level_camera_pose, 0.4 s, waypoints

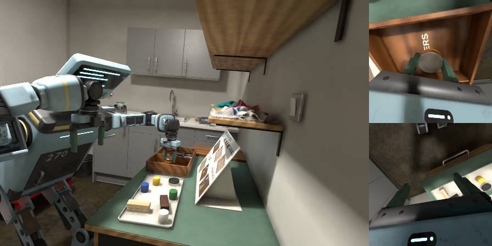R -346 230 741, 0 100 0, 39 0 92, 110. L -56 401 1146, 0 100 0, -86 -1 51, 53. Base. Camera 1259, 1 15 99, 100 -9 0
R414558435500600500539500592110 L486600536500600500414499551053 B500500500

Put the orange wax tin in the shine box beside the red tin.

R414558435501600502539498592110 L486600536499600500414499551043
